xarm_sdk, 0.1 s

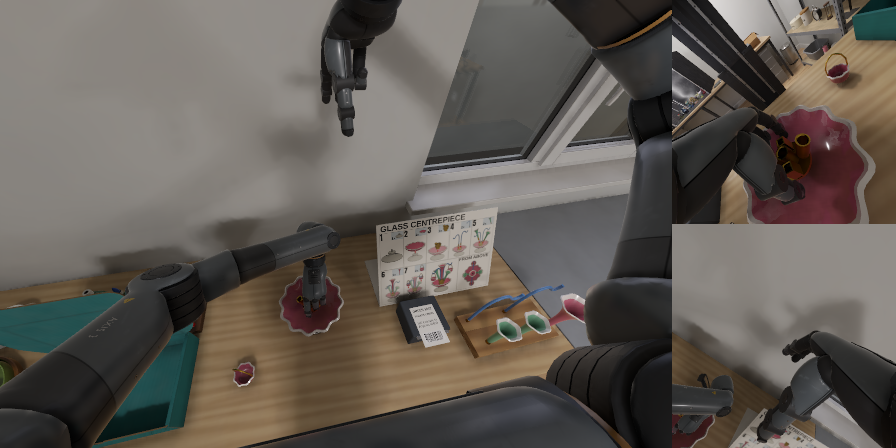R 489 -84 652, 0 0 -100, 100 0 0, 96, tips 17 -13 122, 29 106 123, 6 107 125, -13 40 70. L 443 4 101, 0 -1 -100, 100 -8 0, 47, tips 17 -3 124, 27 -89 125, 6 -44 75, -13 -40 66. Base. Head -10 48. Camera 128 -14 797, 66 -12 -74, -18 -98 0
right.set_servo_cartesian([488.6, -83.7, 651.9, -180.0, 0.0, 90.0])
right.set_gripper_position(850)
right.move_thumb(16.8, -12.8, 121.9)
right.move_index(29.1, 106.0, 123.5)
right.move_middle(5.6, 107.0, 124.6)
right.move_ring(-13.0, 40.1, 70.3)
left.set_servo_cartesian([442.8, 4.3, 100.7, 179.8, 0.3, 85.1])
left.set_gripper_position(417)
left.move_thumb(16.7, -3.1, 123.6)
left.move_index(27.4, -89.4, 125.0)
left.move_middle(5.6, -44.1, 74.8)
left.move_ring(-13.1, -40.1, 66.2)
base.move(0.0, 0.0, 0.0)
head.move(-10.1, 48.0)

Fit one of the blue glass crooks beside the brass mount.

right.set_servo_cartesian([488.2, -84.1, 651.3, -180.0, 0.0, 90.1])
right.move_thumb(16.8, -11.7, 122.4)
right.move_index(29.1, 104.9, 124.0)
right.move_middle(5.6, 105.5, 124.6)
right.move_ring(-12.8, 40.1, 67.4)
left.set_servo_cartesian([442.8, 4.2, 101.6, 179.8, 0.3, 85.1])
left.set_gripper_position(415)
left.move_thumb(16.9, -2.8, 123.6)
left.move_index(27.3, -89.8, 125.0)
left.move_middle(5.6, -44.1, 75.0)
left.move_ring(-13.4, -40.1, 65.6)
base.move(-0.2, 0.0, 0.0)
